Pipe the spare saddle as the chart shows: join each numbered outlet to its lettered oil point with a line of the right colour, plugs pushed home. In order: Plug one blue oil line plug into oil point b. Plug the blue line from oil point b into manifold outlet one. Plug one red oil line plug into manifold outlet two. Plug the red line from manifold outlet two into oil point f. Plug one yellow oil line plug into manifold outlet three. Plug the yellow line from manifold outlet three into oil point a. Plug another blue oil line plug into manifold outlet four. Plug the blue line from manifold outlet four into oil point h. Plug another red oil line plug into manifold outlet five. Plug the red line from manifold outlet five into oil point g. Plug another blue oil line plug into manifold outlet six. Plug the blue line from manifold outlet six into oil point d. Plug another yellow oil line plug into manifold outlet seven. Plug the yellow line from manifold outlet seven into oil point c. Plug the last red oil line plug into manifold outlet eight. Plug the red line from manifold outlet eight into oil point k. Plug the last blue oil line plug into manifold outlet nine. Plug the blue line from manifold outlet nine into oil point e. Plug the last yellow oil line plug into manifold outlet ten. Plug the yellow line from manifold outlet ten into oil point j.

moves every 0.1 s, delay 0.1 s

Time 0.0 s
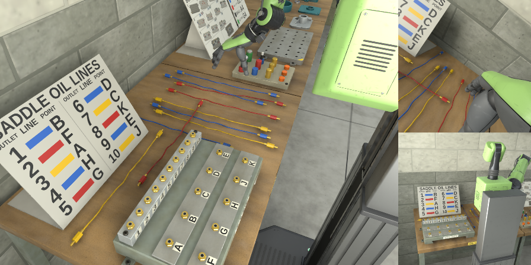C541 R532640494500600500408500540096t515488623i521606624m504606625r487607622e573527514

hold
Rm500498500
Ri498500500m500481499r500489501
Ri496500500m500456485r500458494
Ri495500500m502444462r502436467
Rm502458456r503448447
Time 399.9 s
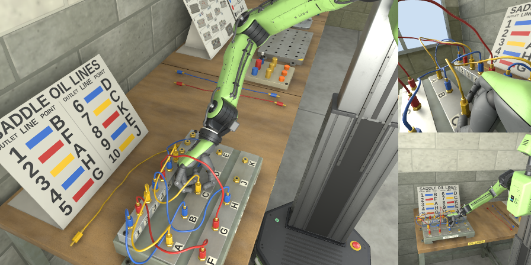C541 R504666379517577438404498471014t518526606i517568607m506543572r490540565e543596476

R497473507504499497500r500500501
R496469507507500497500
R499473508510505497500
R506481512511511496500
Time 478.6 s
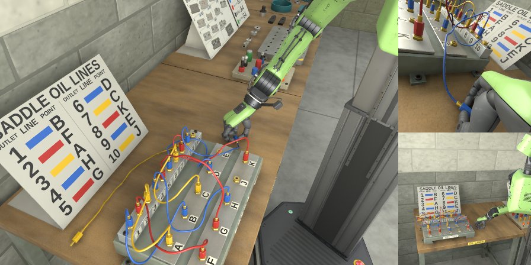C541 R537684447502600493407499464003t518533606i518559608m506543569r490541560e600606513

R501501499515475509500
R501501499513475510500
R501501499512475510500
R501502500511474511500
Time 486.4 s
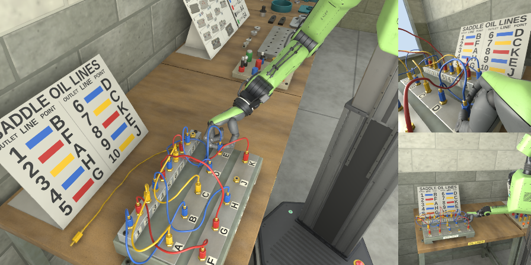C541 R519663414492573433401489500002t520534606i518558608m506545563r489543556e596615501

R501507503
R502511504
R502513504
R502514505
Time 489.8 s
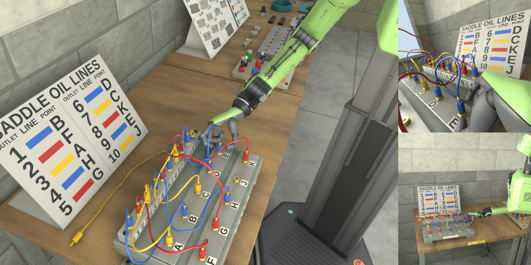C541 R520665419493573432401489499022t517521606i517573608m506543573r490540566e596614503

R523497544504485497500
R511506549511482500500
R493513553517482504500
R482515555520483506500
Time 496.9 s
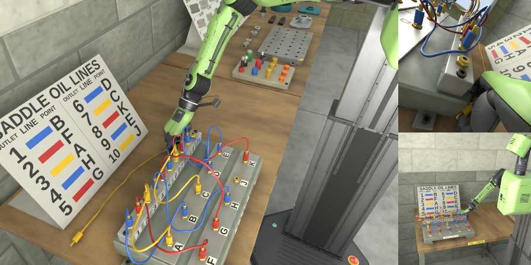C541 R490683437503600498434500425014t517526606i517567608m506544574r490540566e534576487

Rt501501499i501495499
Rt500502499i501492498m500500497r500500497
Rt500504498i501491497
Ri501493498m500500497r500500497
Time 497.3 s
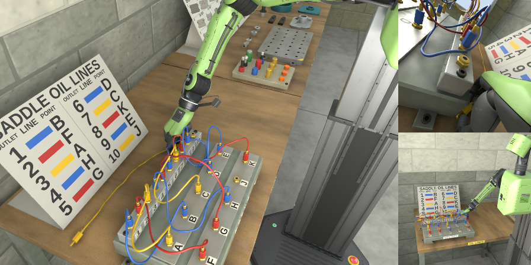C541 R490683438503600498434500425013t517526606i517566608m506544574r490541566e534576487

Rt501506498m500500497r500500497
Rt501505499m500500497r500500497
Rt501502500i501496499m500500497
Rm500500497r500500497
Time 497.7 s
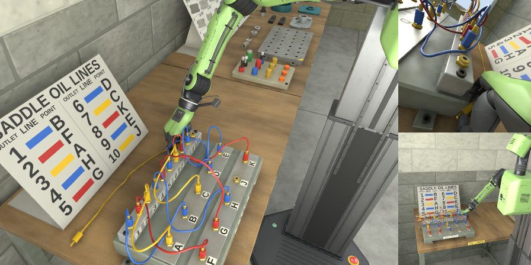C541 R490683438503600498434500425012t517527606i517566608m507544569r490541561e534576487

Rt501502499m500500497r500501498
Rt501503499i501495498
Ri501494498m500501498r500501499
R501501503498500498500t501504498i501493497m500501498r500501498
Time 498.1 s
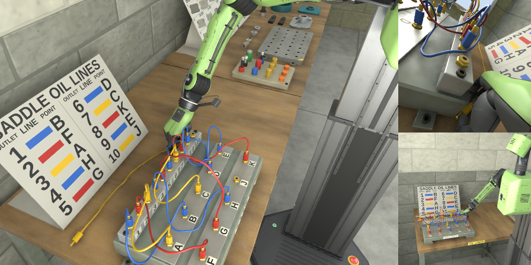C541 R490683438503600498434500425012t517527606i518566608m507544566r490541559e534576487

R503501510495500495500t501505498m500501498
R505501521494500493500r500501498
R507501530493499492500m500500499
R508500535495495494500
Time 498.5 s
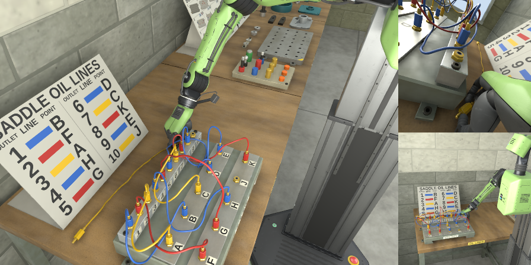C541 R491683442509599493434500425013t517528606i518566608m507545564r490542557e535576487

R509500537500487500500
R510500536504482506500
R510500536505479508500
R510499537505479509500
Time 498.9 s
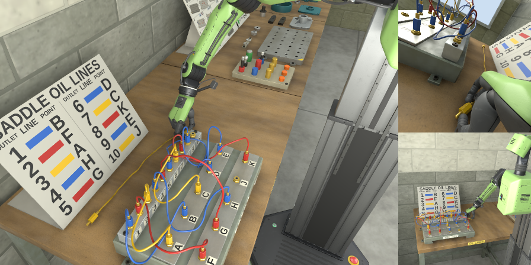C541 R494683456511599493447500415012t518528606i518565608m507545563r490543556e537575489

R510499537504479510500
R510500537504479511500
R510500537503479512500
R510500537502479514500
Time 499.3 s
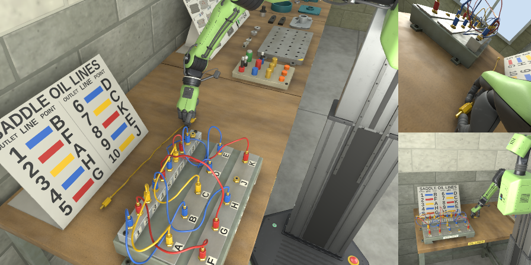C541 R498683472498600500476500403012t518528606i518566608m507545563r490543556e539574492

R510500536501479516500
R509500532501481515500
R508500526500485514500
R505500517499490510500
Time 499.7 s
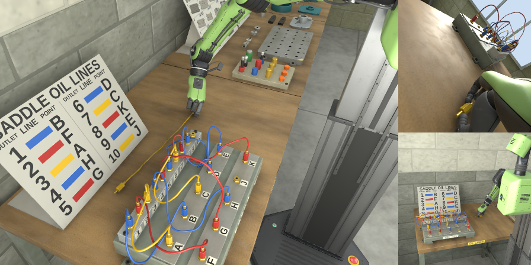C541 R501683487476597498506500400012t518528606i518566608m507545563r490543556e545577494

R503501508
hold
hold
Rt500503499i501495498
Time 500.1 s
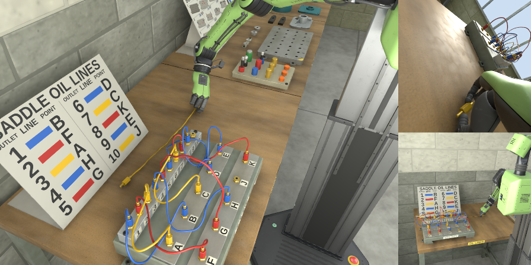C541 R502683492468594495515500401012t517528606i518566608m507545563r490543556e547580495

R499501500500500500500t500501500i500498500
Rt500499500i500501500
Rt500497500i500502500
R500501499t500496500i500503499
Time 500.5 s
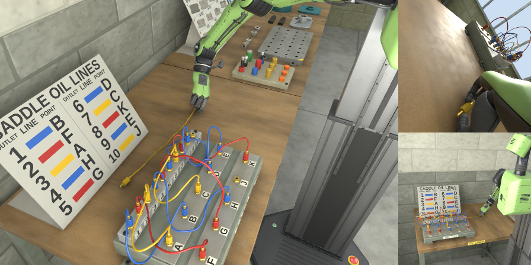C541 R502683492468594495515500401013t517528606i517567609m507545563r490543556e547580495

Rt500495500i500504499
Rt499495501i499505500m500499505r500498504
Rm500498507r500497506
Rm500498508r500498508
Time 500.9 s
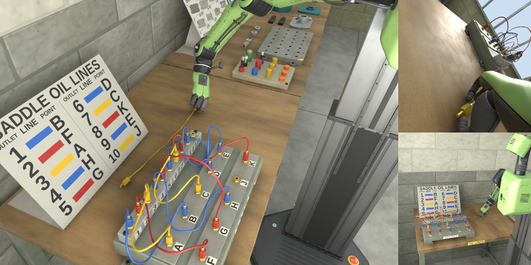C541 R502683492468594495515500401020t517523606i517572608m507544564r490542557e547580495

Rm500500506
Rm500501504r500500504
hold
R500499500
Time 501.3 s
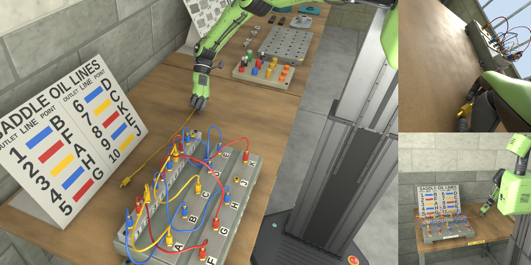C541 R502683492468594495514500401022t516521607i517573608m507543573r490540564e547580495

R500492500499498498500r500500501
R500484500498496496500m500500501
R499475500495495493500
R499471500494494492500
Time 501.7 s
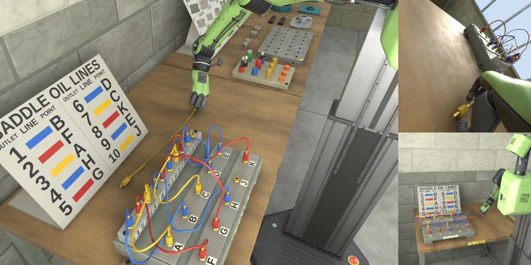C541 R502680492471595493517498402023t516521607i517573608m507544574r490540566e546577495

R500480500496496494500
R501492500
hold
hold
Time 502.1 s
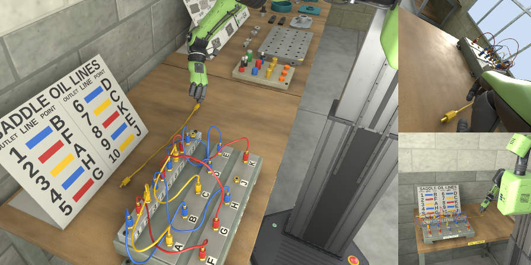C541 R502672491479597486522491403023t516521607i517573608m507544574r490540566e542574494

R488501501505504499500t501505500i500495500
R476502502510509498500
R466502502513514498500i501495500
R460502502515517499500t500499499i500499499
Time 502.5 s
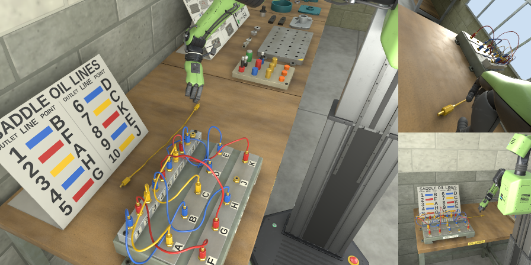C541 R498672492480598494516497401018t517524607i517570608m507544574r490540566e540572493

R457502503516520501500t500501499i501497499m500500498r500500499
R458501504516523503500t500499500i500499500m499500500r500501500
R460501504514524505500i500497500m500500499r500500499
R463500503513524508500t500501500i499501500m500500501r500500501
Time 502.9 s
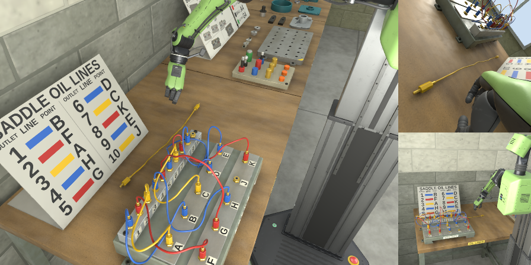C541 R480673495482596522487520403015t517525606i518567607m506544573r490540566e532568489

R467501503512523510500i500501500
R473501503511523511500
R481501502510522512500
R487501501510521513500
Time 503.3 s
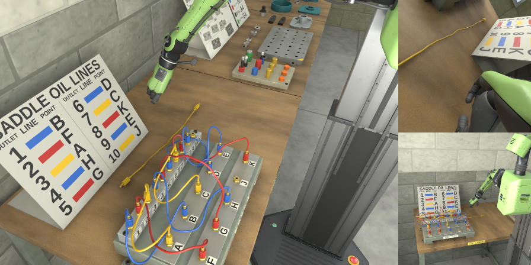C541 R466672497482588544452531418015t517526606i517568608m506544574r490540566e528565486

R494501501509519513500
R500501500508519513500
R507500500507519513500
R512500499507519513500
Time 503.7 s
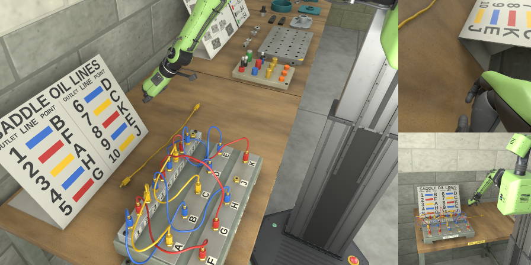C541 R463672498482578560424528441014t517526606i517568608m506544574r490540567e528565486

R518500498506519513500
R523500496506520513500
R529500495505521512500
R534501494505522511500
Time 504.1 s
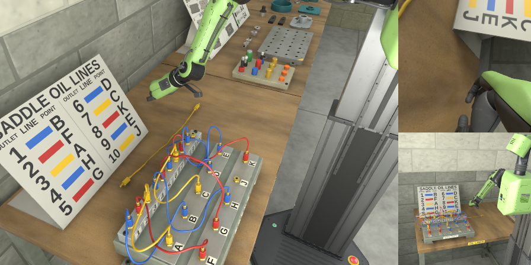C541 R470672497487569571407516467014t517526606i517568608m506544574r490540567e531570488

R538501493505523510500
R541501492505523509500
R541500492505522507500
R539499491506521506500
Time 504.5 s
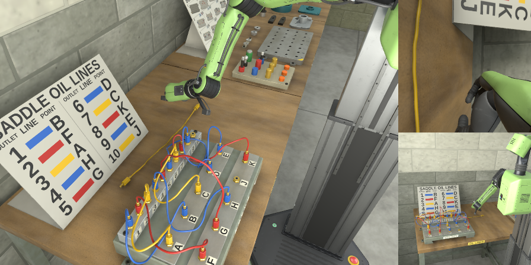C541 R487672495502563577400502501014t517526606i517568608m506544574r490540567e539580489

R533499492505517504500
R526499494504513502500
R515499496503508501500
hold
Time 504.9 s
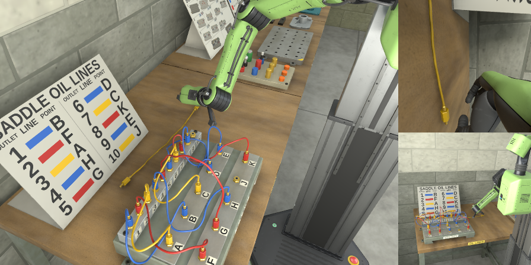C541 R502672491518559579404494526014t517526606i517568608m506544574r490540567e546589488

R500500500
hold
hold
hold
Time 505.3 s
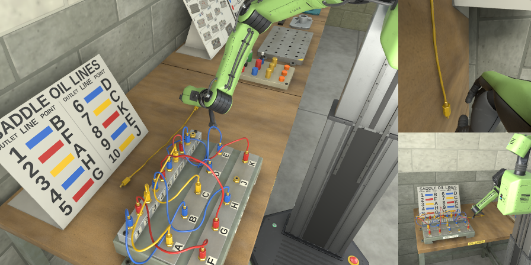C541 R503672491520558579404494529014t517526606i517568608m506544574r490540567e547590488

hold
R499500500
hold
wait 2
R502506504499501499500
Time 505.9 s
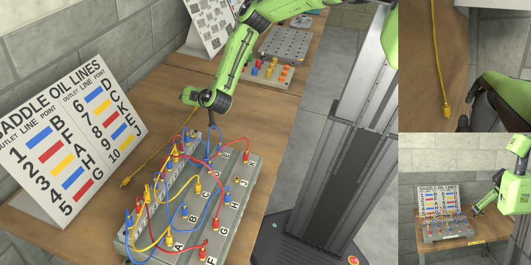C541 R503672491520558579404494529014t517526606i517568608m506544574r490540567e547590487

R503514508498501498500
R503519509497502498500
R502519507497502498500
R501517503497502498500
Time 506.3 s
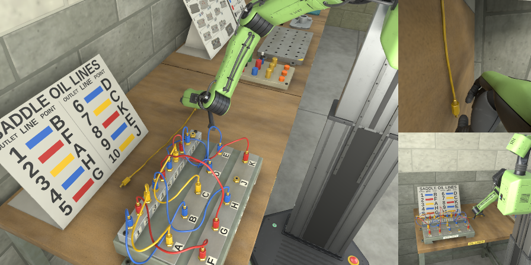C541 R504678494523560577405497531014t517526606i517568608m506544574r490540567e548593487

R500513500498501498500
R500507499
R501503500499500500500
Rt501500501
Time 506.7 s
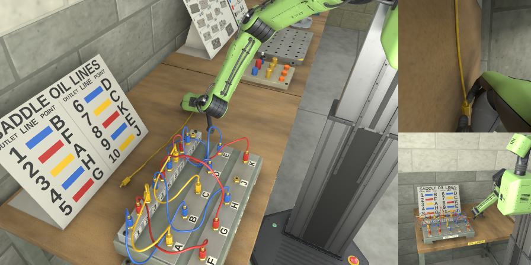C541 R504682494526561575405500533014t516526606i517568607m506544574r490540567e550596485

R500502500
R500501500500500500500i500499501
R500495500501499501500
R500487500502498501500t502499501
R500477500504497503500t501500500
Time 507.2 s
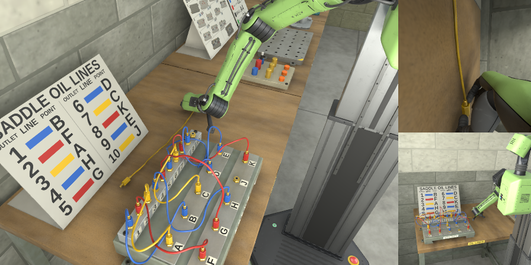C541 R504682494525561575405499532014t517526606i517568608m506544574r490540567e550595485

R501472500505497504500
R501473500505497504500t499500500
R500477500504497503500
R500486500
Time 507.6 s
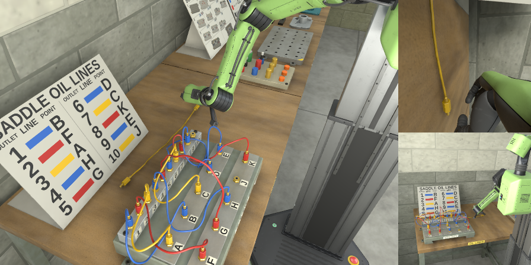C541 R504671495518558580404492528014t518526607i517568608m506544574r490540567e547588489

hold
R500499500501501500500
hold
hold
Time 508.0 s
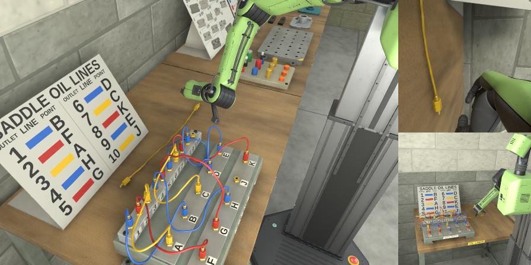C541 R504667495516556581404490526014t517526607i517568608m506544574r490540567e546586490

R498508493498501499500
R496515488496501497500
R497511490497501498500
R499504496
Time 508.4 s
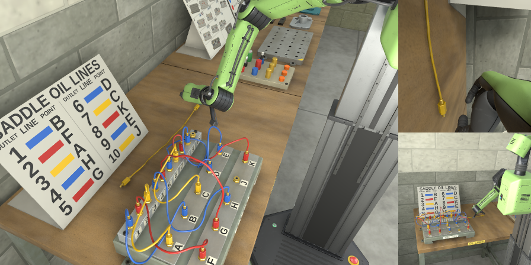C541 R503671492519558580404493528014t517526607i517568608m506544574r490540567e546589488

hold
hold
R502507504499501499500
R503514508499502498500
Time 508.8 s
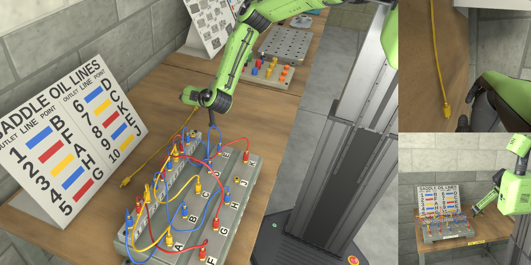C541 R503672491519558579404494528014t517526607i517568608m506544574r490540567e547590488

R503518509498502497500
R502519507497502498500
R501517504497502498500
R501514501498502498500
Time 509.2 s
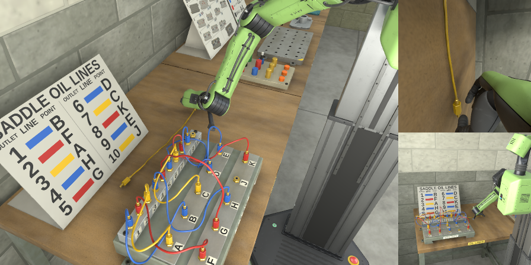C541 R504679494524560577405498531014t517526607i517568608m506544574r490540567e549594486

R500508499
R500502499499500500500
Rt501500500
Ri500499499
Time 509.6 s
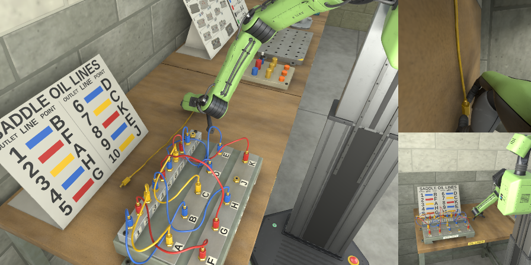C541 R504682495526561575406499533014t516527606i517568608m506544574r490540567e550596485

R500501500
R500495499501499500500t502500500
R500487499502498501500
R500478500504497503500
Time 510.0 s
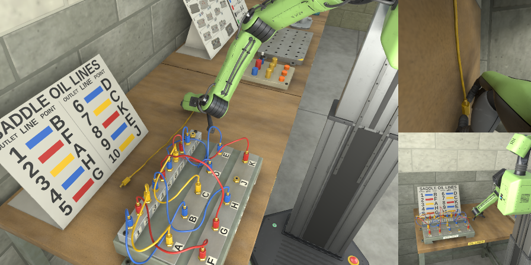C541 R504682495525561575405499532014t517526606i517568607m506544574r490540567e550596485

R500473500504497504500t499500500
R501473500505497504500t499500500
R500476500505497503500
R500486500
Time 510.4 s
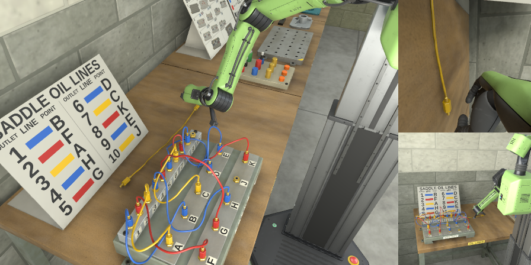C541 R504671495519557580404493528014t517526606i517568607m506544574r490540567e547588489

hold
hold
R500510499498501499500
R499520498496502497500
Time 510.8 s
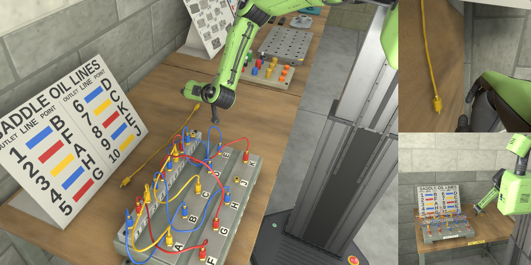C541 R504668495517556581404491526014t517526606i517568607m506544574r490540567e546586490

R499526498495503497500
R499527498494503497500
R500523499495502497500
R500517499497501498500
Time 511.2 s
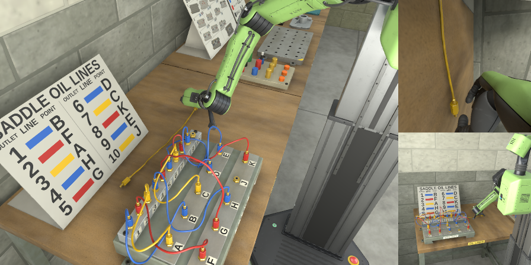C541 R504678494523560577405497531014t517526606i517568607m506544574r490540567e549593487

R500509500498501499500
hold
R501502500i500500501
hold
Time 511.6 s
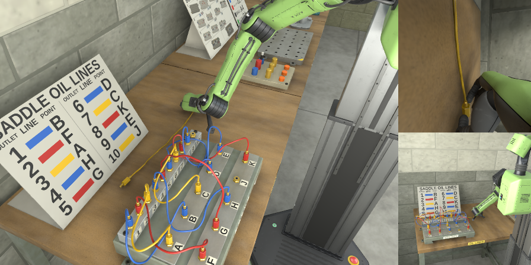C541 R504682494525562575405499532014t516527606i517568607m506544574r490540567e550596485

Rt501503501i500496501
Rt501504501
Ri500495500
Ri501494500
R501503501t502502500
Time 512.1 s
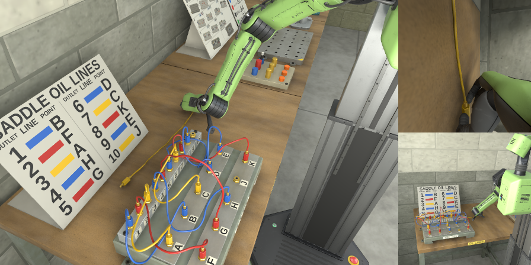C541 R504682494525562574405499532010t516530607i517566608m506544574r490540567e550596485

hold
Rt501497500i501494500
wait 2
Ri501494499
R502502500
hold
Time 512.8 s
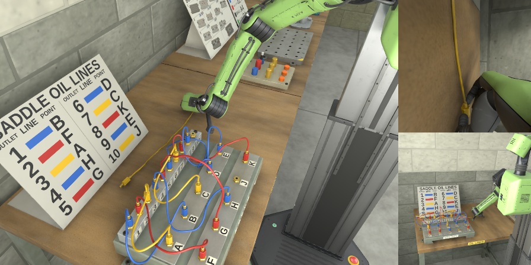C541 R503682494525562575405499532011t517528606i517564608m506544574r490540567e550596485

Ri501494499
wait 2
Ri501495500
R501501501
Ri501495500
Ri501494500
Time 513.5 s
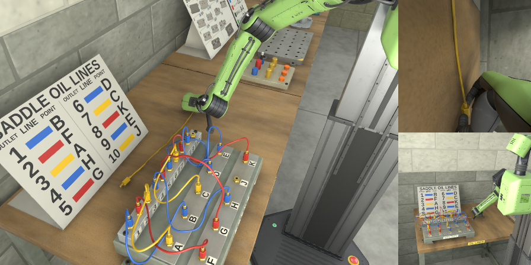C541 R503682494525562575405499532009t517528606i518560608m506544574r490540567e550596485

R502501501500500499500
Ri500494500
Ri501494499
Rt500501500i500499499
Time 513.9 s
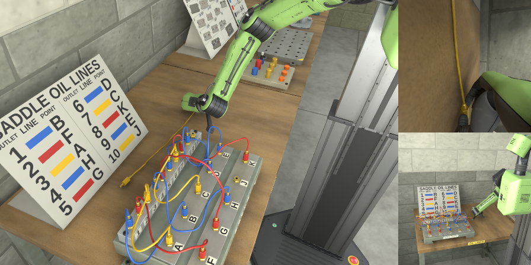C541 R503682494525562575405499532008t517527606i518557608m506544574r490540567e550596485

Rt501508497i502493495m500500498r500500498
Rt502516493i503486491m500500497r500500497
R501499499500499500500t502520490i504482487
R500488495501498502500t502518490i504481487m500500497r500500497
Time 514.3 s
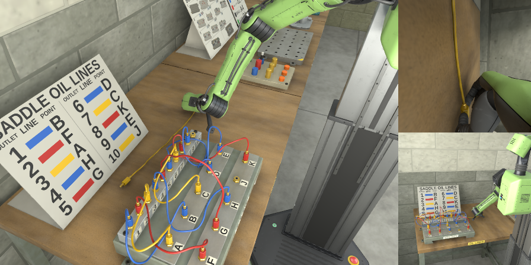C541 R504682494525562575405499532005t517530607i519557608m506544573r490540565e550596485

R498476495504497503500t502519489i504479486m500500497r500500497
R493475513507495501500t501515490i504482489m500500497
R489483535508492497500i503484491m500500497r500500497
R486492550508490493500t500514491i503485491m500500497
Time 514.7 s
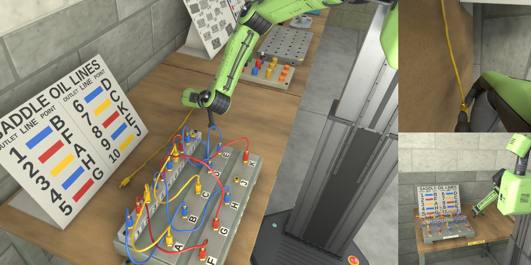C541 R502674495520558579404496527003t519531608i519555608m507544569r490540561e547590488

R484498557506489491500t499509494i502488494m500500497r500501497
R484499560504488489500i502489494m500500497r500501497
R485497559503487488500t499510492i502487492m500500497
R488496557501487487500t500512491i500485490m500501498r500501498
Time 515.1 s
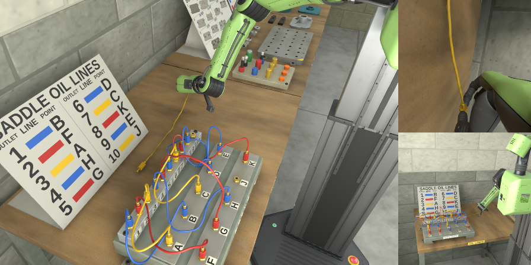C541 R495672518513548586401506512003t519532608i522555609m507544565r490541558e545581492

R490496554499487487500t500514490i500483489m500501498
R494497549497488486500t500516489i504481487r500501499
R496498543495488486500t500518488i504480486r500501499
R499498536494488486500t500518487
